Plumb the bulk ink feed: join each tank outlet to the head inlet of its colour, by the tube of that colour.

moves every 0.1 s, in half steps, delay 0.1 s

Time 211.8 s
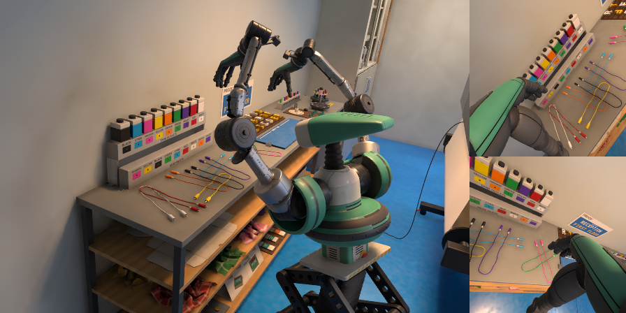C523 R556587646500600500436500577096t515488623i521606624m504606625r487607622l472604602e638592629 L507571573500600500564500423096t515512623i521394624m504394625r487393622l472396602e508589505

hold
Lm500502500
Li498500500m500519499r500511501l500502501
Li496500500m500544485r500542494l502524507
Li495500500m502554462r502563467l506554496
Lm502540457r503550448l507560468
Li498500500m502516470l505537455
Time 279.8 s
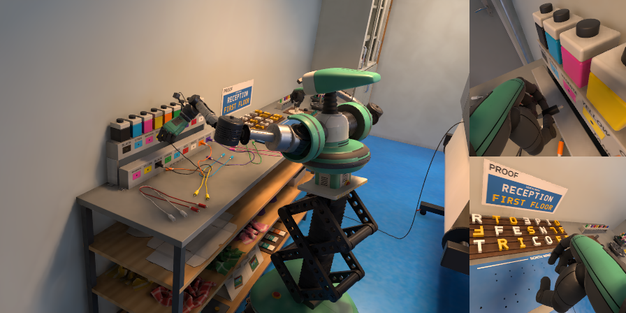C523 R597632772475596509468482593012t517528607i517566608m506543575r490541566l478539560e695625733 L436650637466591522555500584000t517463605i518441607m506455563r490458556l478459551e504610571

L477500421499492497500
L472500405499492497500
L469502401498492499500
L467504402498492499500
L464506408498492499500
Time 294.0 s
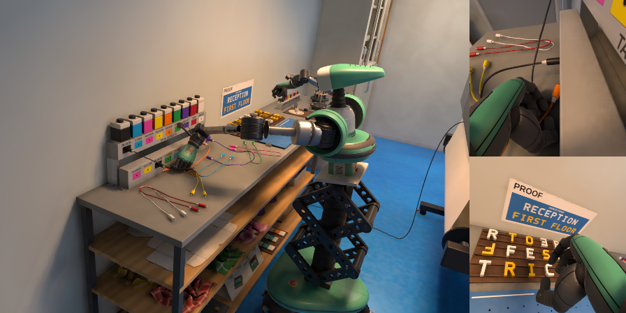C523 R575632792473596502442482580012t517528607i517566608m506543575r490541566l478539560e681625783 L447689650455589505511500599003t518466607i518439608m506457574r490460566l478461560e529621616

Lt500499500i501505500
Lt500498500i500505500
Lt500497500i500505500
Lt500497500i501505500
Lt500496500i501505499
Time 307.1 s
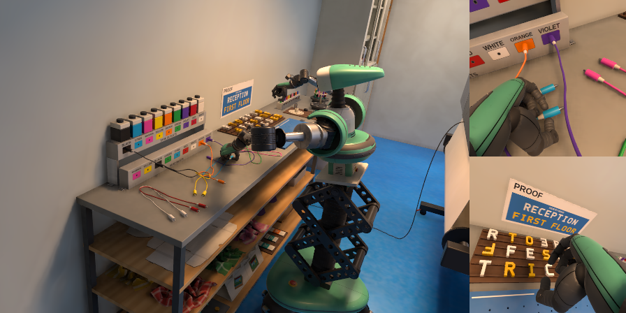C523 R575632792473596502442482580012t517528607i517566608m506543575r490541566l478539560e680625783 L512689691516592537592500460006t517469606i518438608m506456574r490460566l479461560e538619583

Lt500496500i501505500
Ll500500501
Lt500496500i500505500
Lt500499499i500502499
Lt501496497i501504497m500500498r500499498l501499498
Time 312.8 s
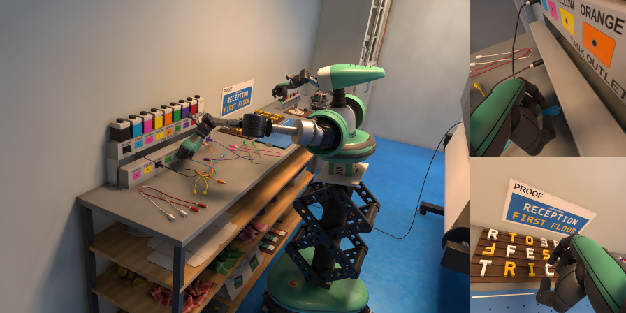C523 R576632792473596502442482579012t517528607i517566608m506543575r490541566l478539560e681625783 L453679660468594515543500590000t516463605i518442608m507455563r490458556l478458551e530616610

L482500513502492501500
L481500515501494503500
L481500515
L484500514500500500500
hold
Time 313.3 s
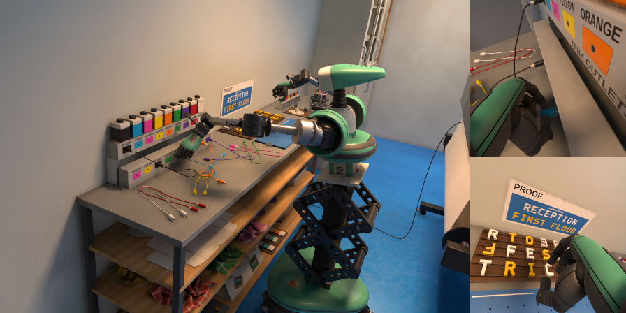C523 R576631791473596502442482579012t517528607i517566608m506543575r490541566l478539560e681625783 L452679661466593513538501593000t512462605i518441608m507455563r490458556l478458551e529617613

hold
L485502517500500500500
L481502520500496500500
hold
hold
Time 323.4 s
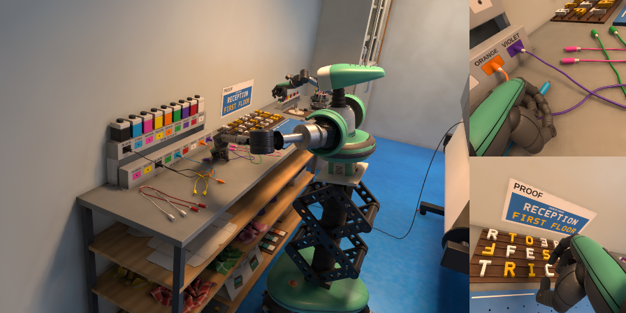C523 R575632792473596502442482580012t517528607i517566608m506543575r490541566l478539560e681625783 L507689687534592518545501411000t518462607i519449609m506456569r490460560l479461555e537622585

Lt500495497i501506496m500500497r500499498l500499498
Lt500496498i501505497m500500497
Lm500499499r500498499l500499499
L505498496500502500500
L508494488500508500500l500499500
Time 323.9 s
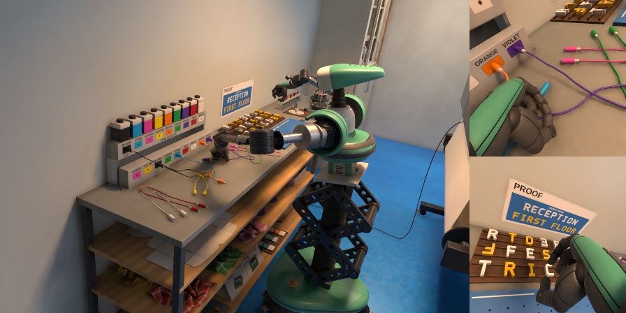C523 R575632792473596502442482580012t517528607i517566608m506543575r490541566l478539560e681625783 L507689687534592518545501411000t518462607i519449609m507456564r490459558l479460552e537622585

L518486478500516500500
L528480467500524500500
L539480459500532500500m500500501
L543484455498536499500t500495497
L547488457499536497500t500494497i501506496m500500499r499499500e514496478
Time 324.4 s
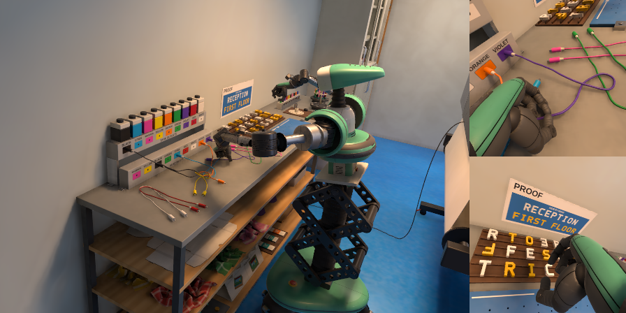C523 R575632792473596502442482580012t517528607i517566608m506543575r490541566l478539560e681625783 L512686680537592512529501404000t518462607i519449609m507455565r490458557l478459552e540623580

L551494457501536498500i502507495r499499499l500500499e513496480
Re500498500 L551500457500536500500t501493496i502508495
L551506457498536499500t500492495i501509494m500500499
L550510458498536499500t499491495
L550514458499536497500t500492496r500499499
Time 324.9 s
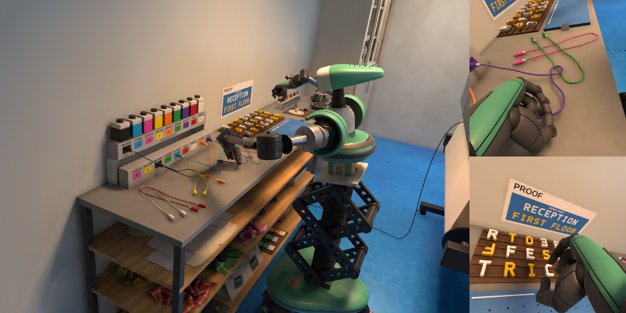C523 R575632792473596502442482580012t517528607i517566608m506543575r490541566l478539560e681625783 L525685668538592499497500400000t518462607i520449608m507455564r490457557l478459551e543622574

L543514464501530498500t500494497i501507496
L535512471500526500500t500495498i501505497
L524510479500518500500t500496498
L516506486498512499500m500500501r500501501l501500501
L508502493498506499500
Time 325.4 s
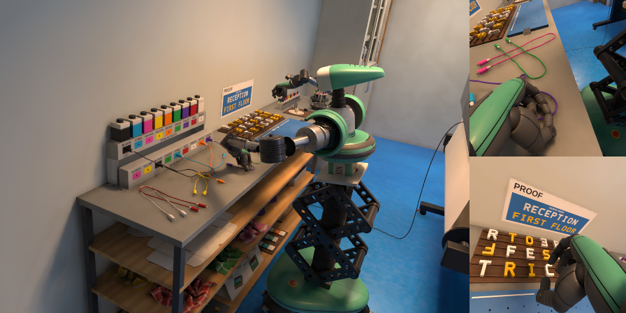C523 R575632792473596502442482580012t517528607i517566608m506543575r490541566l478539560e681625783 L536688659537592490471501404000t518462607i519449609m507455563r490457556l478459551e546624571

Lm500500502r500501501
L500500500r500500501
hold
hold
Lt500498498i501502497m500500501r500501501l501500501
Lt500504499i500493499m500501505r500502504l500501501
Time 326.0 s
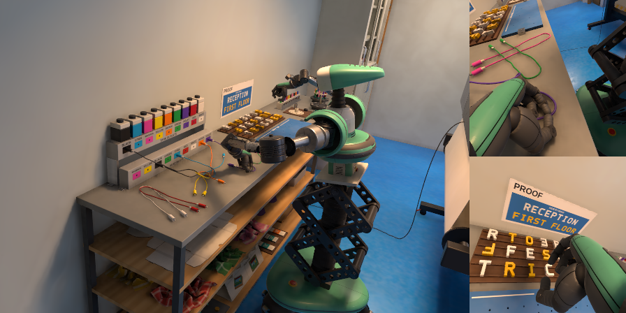C523 R575632792473596502442482580012t517528607i517566608m506543575r490541566l478539560e681625783 L537689658537592488469500405000t518462607i519449609m507456565r490458558l479459552e546624571

L500498500t499510501i498486499m500500504r500500504l501502505
Lt500511500i498485500m500501507r500501503l500501504
Lr500500502l500501503
Lt500503500r500500502l500500502
Lr500500502
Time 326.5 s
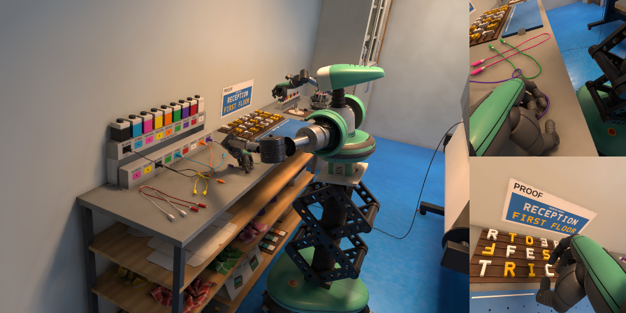C523 R575632792473596502442482580012t517528607i517566608m506543575r490541566l478539560e681625783 L537689658537592488469500405013t518473606i517433608m507457573r490459562l479461557e546624571

Lr500500502l500500502
Lr500500502
hold
L500498500r500501501
L500496500
L500486500
L500478500
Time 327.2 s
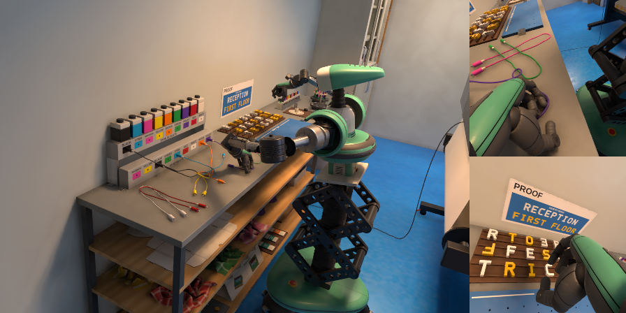C523 R575632792473596502442482580012t517528607i517566608m506543575r490541566l478539560e681625783 L537688658537592488469500405014t517474607i517432608m507457574r490460566l478461559e546624571

L500464500
L501452498
L500458500
hold
hold
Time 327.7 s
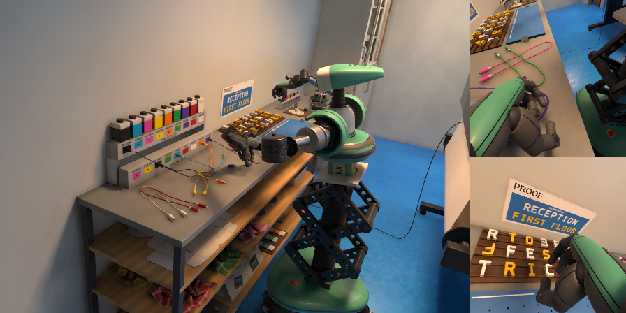C523 R575632792473596502442482580012t517528607i517566608m506543575r490541566l478539560e681625783 L537679658537592488469500405014t517474607i517432608m507457574r490460566l478461559e547622569

L500500500
hold
hold
hold
hold
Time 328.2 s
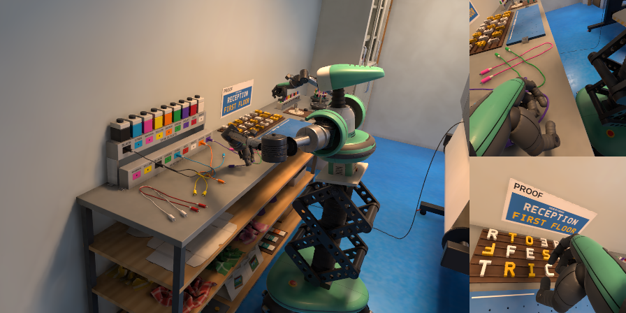C523 R575632792473596502442482580012t517528607i517566608m506543575r490541566l478539560e681625783 L537679658537592488469500405014t517474607i517432608m507457574r490460566l478461559e547622569

hold
L500484500t500499499
L500466500t500497499i500503499r500500499
L500440500502506501500t500499500i500501500r500499500
L500422500506512501500t500498499i500502499
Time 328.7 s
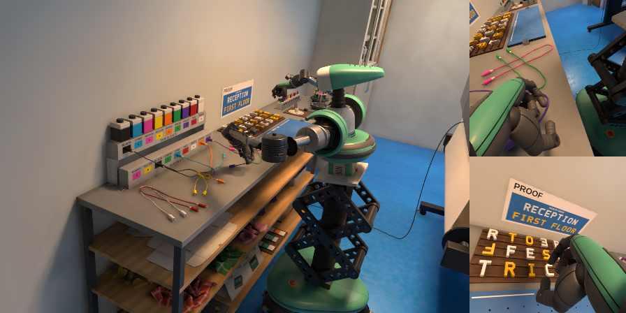C523 R575632792473596502442482580012t517528607i517566608m506543575r490541566l478539560e681625783 L537676658537592488469500405013t517473606i517433607m507457574r490460566l478461559e547622569

L502418501509522500500t500501500i500500501r500500501e495478506
L502422501511530501500
L500424500513536500500
L500430500513536500500
L500438500512532499500
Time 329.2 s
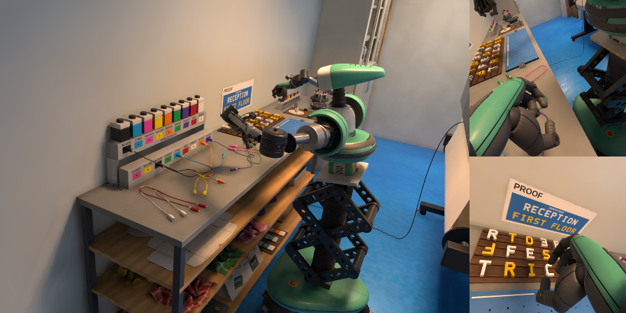C523 R575632792473596502442482580012t517528607i517566608m506543575r490541566l478539560e681624783 L537655658533594489449508414012t517472606i517434608m507457574r490460566l478461559e545617572

L500450500508526497500
L500464500505518498500
L502478501503510499500
L500490500
L501496498501502498500
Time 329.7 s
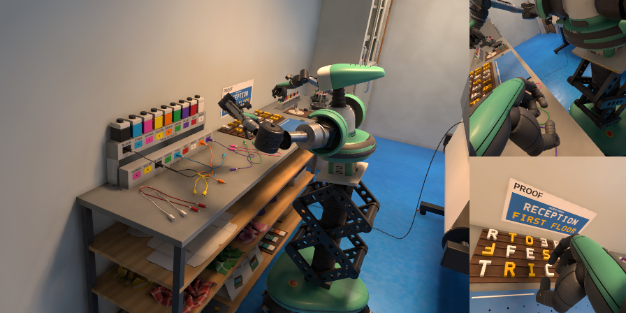C523 R575632792473596502442482580012t517528607i517566608m506543575r490541566l478539560e681624783 L537643658531594489433514427012t517473606i517434608m507457574r490460566l478461559e542615576

hold
L500500500500500500500
B500501499
B499506492
B498517479
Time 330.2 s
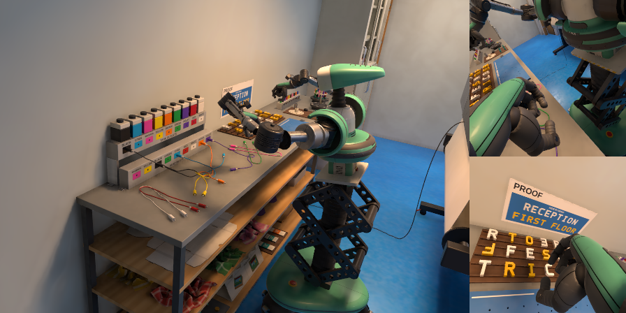C523 R576632792473596502442482580012t517528607i517566608m506543575r490541566l478539560e681624783 L537643658532594489432514428012t517473606i517434608m507457574r490460566l478461559e542615577

B496530464
B495541452
B495547445
B495550442
B495548443
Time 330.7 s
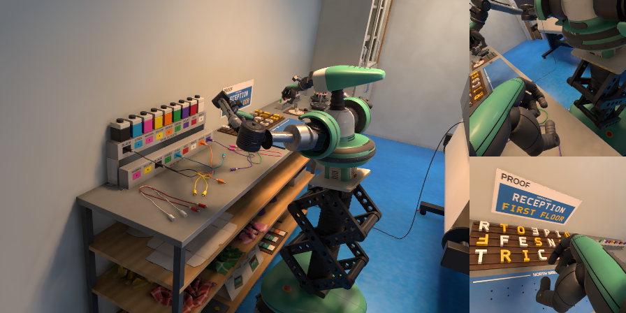C523 R589631783473596506455482588012t517528607i517566608m506543575r490541566l478539560e691624762 L530643657529594484421514440012t517473606i517434608m507457574r490460566l478461559e525615576

B495543448
B496534459
B497523472
B499510487
hold
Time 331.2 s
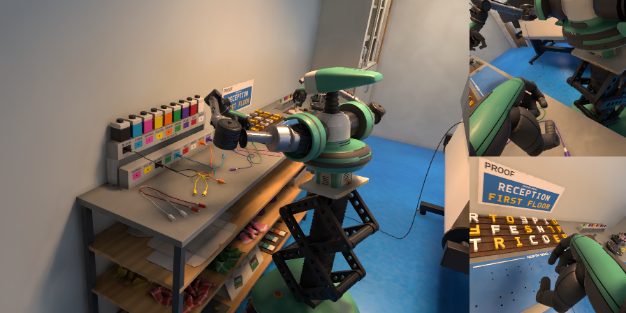C523 R601631772475596510469482593012t517528607i517566608m506543575r490541566l478539560e699624733 L523643657527594480413515452012t517473606i517434608m507457574r490460566l478461559e504615578

hold
hold
hold
hold
hold
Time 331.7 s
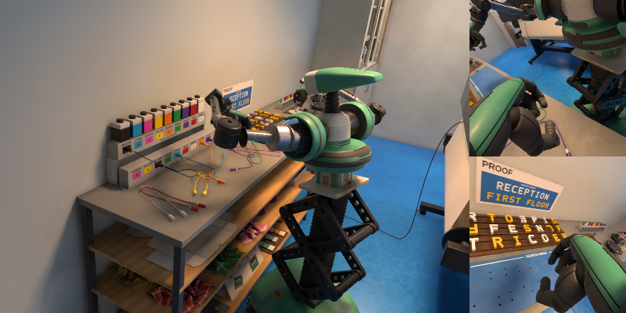C523 R601632773475596510469482593012t517528607i517566608m506543575r490541566l478539560e699624733 L523643658527594480413514452012t517473606i517434608m507457574r490460566l478461559e503615579

hold
hold
hold
hold
L496502503500490500500
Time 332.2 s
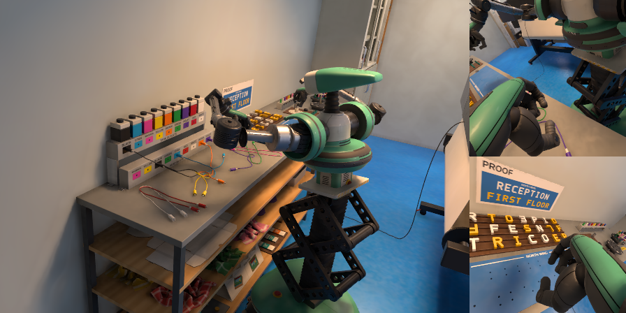C523 R601632773475596510469482593012t517528607i517566608m506543575r490541566l478539560e699624733 L523643658527594480413514452012t517473606i517434608m507457574r490460566l478461559e503615578

L494506508500480500500
L489512517497462501500
L484518523495446502500
L480520526496438500500
L480522526497434501500
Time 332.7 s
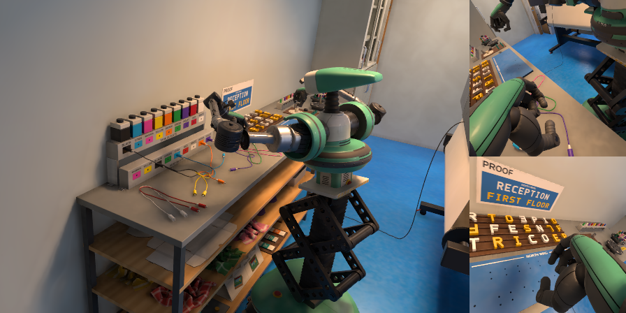C523 R601632773475596510469482593012t517528607i517566608m506543575r490541566l478539560e699624733 L521646662532594486433512427012t517473606i517434608m507457574r490460566l478461559e505616574

L480522526496432500500
L482522527496432498500
L481522528496432498500
L482524527498432499500
L482524527498434499500
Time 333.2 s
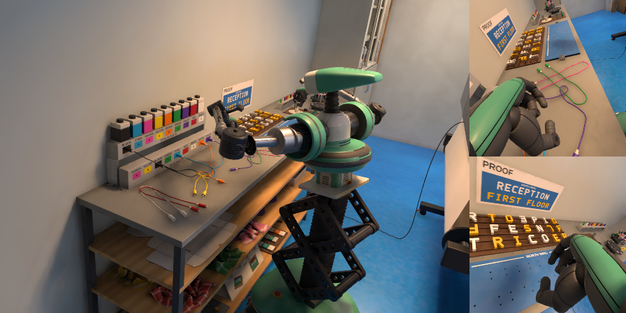C523 R601632773475596510469482593012t517528607i517566608m506543575r490541566l478539560e699624733 L516652670536593504487509401012t517473606i517434608m507457574r490460566l478461559e509619564

L485524526497434496500
L485524526497432496500
L485526526497432496500
L487526525497432496500
L489528526499432497500e486492520
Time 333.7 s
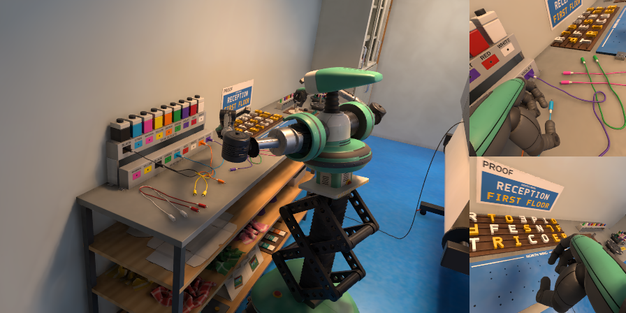C523 R601632773475596510469482593012t517528607i517566608m506543575r490541566l478539560e699624733 L511659678531592522547505412012t517473606i517434608m507457574r490460566l478461559e511620560

L487528525499432497500e483494529
L485528524500432496500e476496546
L487532525500432496500
L487530525502432496500
L491532522502432496500
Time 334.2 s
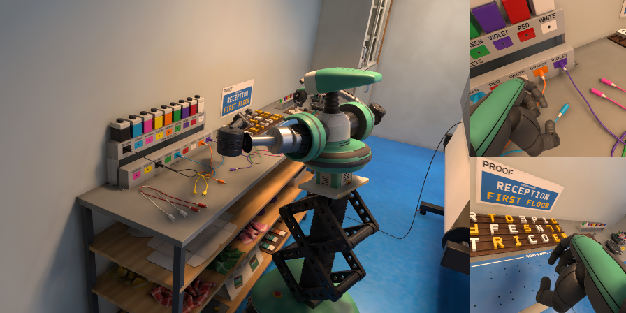C523 R601632773475596510469482593012t517528607i517566608m506543575r490541566l478539560e699625733 L507667685516592537589503455012t517473606i517434608m507457574r490460566l478461559e506619569

L492534521502434496500
L494536517502444496500
L494536512501458498500e489506566
L496532507498478499500
L498524504
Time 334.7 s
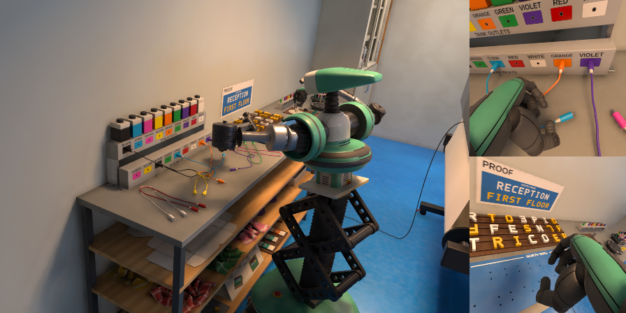C523 R601632773475596510469482593012t517528607i517566608m506543575r490541566l478539560e699624733 L504676690499590543600500502012t517473606i517434608m507457574r490460566l478461559e501621589

L498516499500498500500
hold
hold
hold
L502506510498502499500t500499500i500502499
L499516520496502498500t500497499i500504498m500499499r500500498l501500499
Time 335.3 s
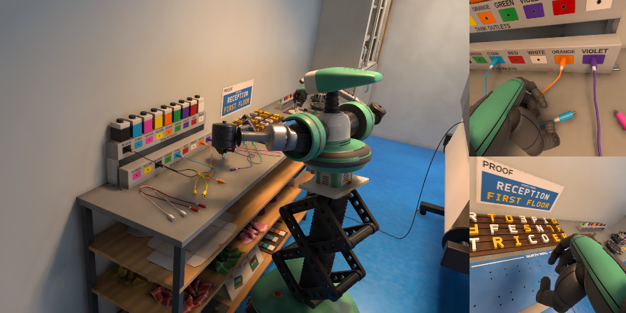C523 R601632773475596510469482593012t517528607i517566608m506543575r490541566l478539560e699624733 L504679690498591542600500504012t517473606i517434608m507457574r490460566l478461559e501622591

L498528526496502500500t500499500i500501499m500499501r500500499l501500500
L498536526496500500500t500497499i500503499m500500499r500500499l500500499
L500536518t500500501i500500501m500500501r500500501l500500501
L499530511t500497499i500503499m500500499r500500499l500500499
L500520504t500499501i500499501m500500501r500500501l500500501
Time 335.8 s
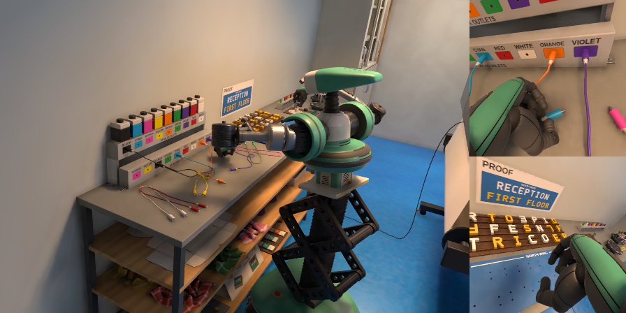C523 R601632773475596510469482593012t517528607i517566608m506543575r490541566l478539560e699624733 L504686695499592539600500503008t517470605i518437607m507457573r490460565l479461559e500625599

L501512503t500498500i500502500r500500499
Lt500500501i500500501r500500501
Lt500498499i500502499r499500500
Lt500500501i500500501r500500501
Lt500496500i500504500
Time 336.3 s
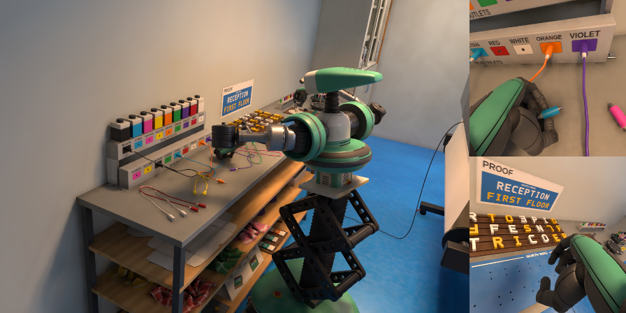C523 R601632773475596510469482593012t517528607i517566608m506543575r490541566l478539560e699624733 L503689696499592540600500503006t517468606i518438607m507457574r490460566l478461560e500626600

hold
Lt500496500i501505500
Lt500500499i500501499
Lt501497497i501504497m500500498r500500498l500500498
Lt501494496i501506496m500500497r500500497l501500497
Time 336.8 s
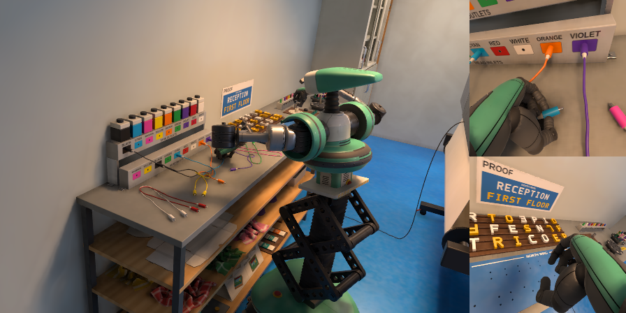C523 R601632773475596510469482593012t517528607i517566608m506543575r490541566l478539560e699624733 L503689696499592540600500503002t517466607i518440608m507457574r490460566l478461560e500626600

Lm500500497r500500497
Lt500493497i501507497m500500497r500500497l501499497
Lm500500497r500500497
Lm500500497r500500497l500500498
Lt501493497m500500497r500500497l500500498
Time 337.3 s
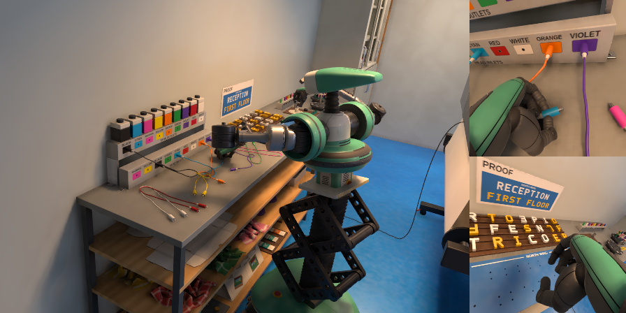C523 R601632773475596510469482593012t517528607i517566608m506543575r490541566l478539560e699624733 L503689696499592540600500503001t517465605i518442607m507456569r490460562l479460555e500626600

Lm500500497l500500498
Lm500500497r500499497l500499498
L500490500t502487493i503513493m500499498r500499499e499486502
L501476498t504478486i505521486r499499499l500499499e499484497
L497452496t504474482i506524482m500499499r499499499e499482488
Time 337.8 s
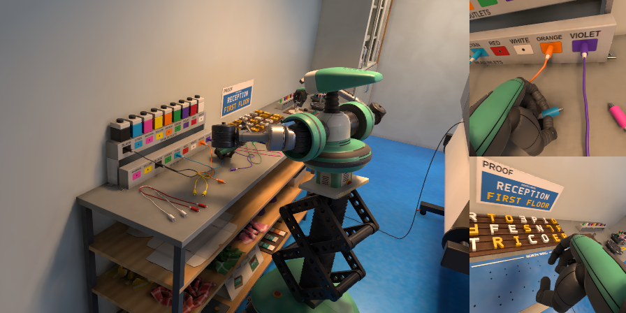C523 R601632773475596510469482593012t517528607i517566608m506543575r490541566l478539560e699624733 L503689696499592540600500503001t517465605i518442607m507456565r490459558l479459552e500625600

L493426492500496500500t504473481i506524481l500499499e499474484
L487406486500488500500i506525481m500500499r500499499e500464487
L481400477498478499500r500499499e501462489
L471402465498472499500m500500499e503464481
L461410453500470500500
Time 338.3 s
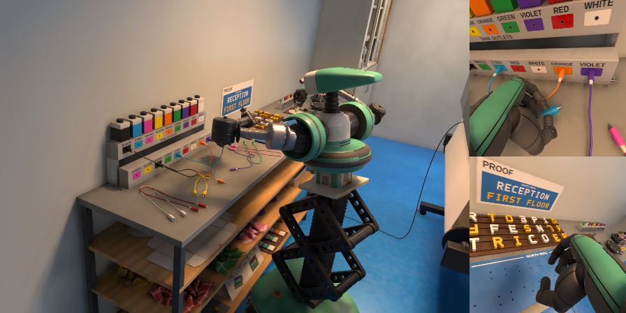C523 R601632773475596510469482593012t517528607i517566608m506543575r490541566l478539560e699624733 L501669693496592539599500511000t518463605i518442608m507455564r490458557l478458551e500618596

L453422442499468502500
L447438432497468501500
L438448428498468499500
L434460423498470499500
L434470419500470500500
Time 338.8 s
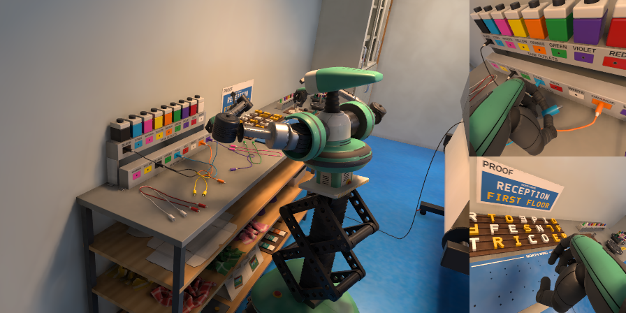C523 R601632773475596510469482593012t517528607i517566608m506543575r490541566l478539560e699624732 L488650677485592536592500538000t518463605i518442608m507455563r490458556l478458551e502613586

L434478417499468502500e513500448
L433486416497468501500e514500455
L432494418498470499500e516506456
L430498417500470500500
L430500417499468502500
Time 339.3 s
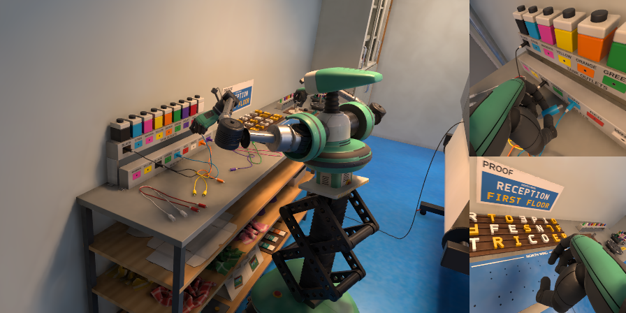C523 R601632773475596510469482593012t517528607i517566608m506543575r490541566l478539560e699624733 L470645655477592530578499562000t518463605i518442608m507455563r490458556l478458551e505614572

L430502417497468501500
L429502419498470499500
L428504421500470500500
L426506422499468502500t503475482i506526480r500499499
L425510423499472502500
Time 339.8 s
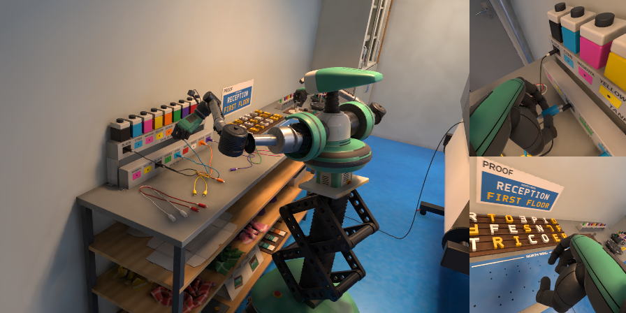C523 R601632773475596510469482593012t517528607i517566608m506543575r490541566l478539560e699624732 L450646633470593522558499582000t518463605i518442608m507455563r490458556l478458551e509617565

L425516428499476502500
L428520439499484502500
L435524456
L450522475
L470518493
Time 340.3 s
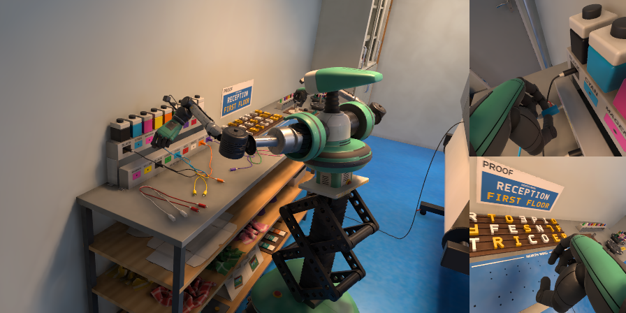C523 R601632773475596510469482593012t517528607i517566608m506543575r490541566l478539560e699624732 L431650616466593516542500591000t518463605i518442608m507455563r490457556l478458551e509618564

L485512503
hold
hold
L502500501500500500500
hold
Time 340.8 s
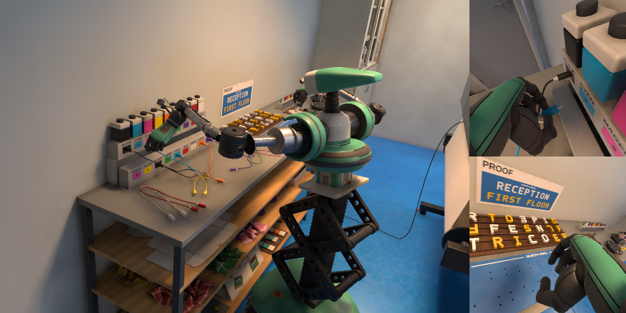C523 R601632773475596510469482593012t517528607i517566608m506543575r490541566l478539560e699624732 L427653615466593516542500591000t518463605i518442608m507455563r490457556l478458551e509618565

L500500500
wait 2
L500498500
L494498504496502494500e492488512
L485498508495506488500
L475496514493508487500
L471498517493508487500
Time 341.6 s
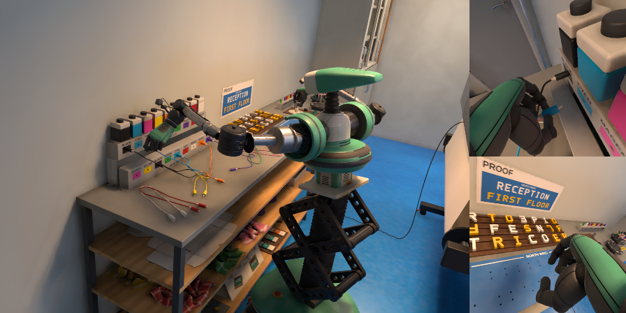C523 R601632773475596510469482593012t517528607i517566608m506543575r490541566l478539560e699624733 L425653616470594515544500590000t518463605i518442608m507455563r490457556l478458551e507617567

L475498514495506493500
L482500509t503475483i506526479
L486500506500500500500
L487498507
L491498504
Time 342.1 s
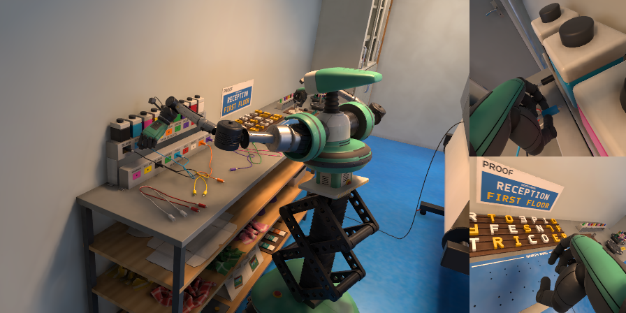C523 R601632773475596510469482593012t517528607i517566608m506543575r490541566l478539560e699624733 L420653619477596512548500588000t518463606i518442608m507455563r490457556l478458551e504615575

L494500504
L494500504
L493500505501498503500
L491500509504494509500
L489500512506492514500
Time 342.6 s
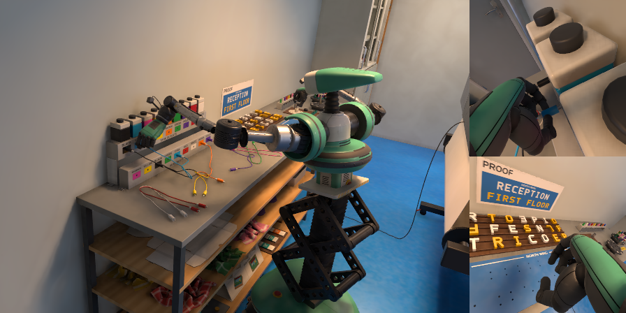C523 R601632773475596510469482593012t517528607i517566608m506543575r490541566l478539560e699624733 L418653620476596513547500588000t517463606i518442608m507455563r490457556l478458551e504615578

L490500511505494512500
hold
hold
hold
L489498512499498497500
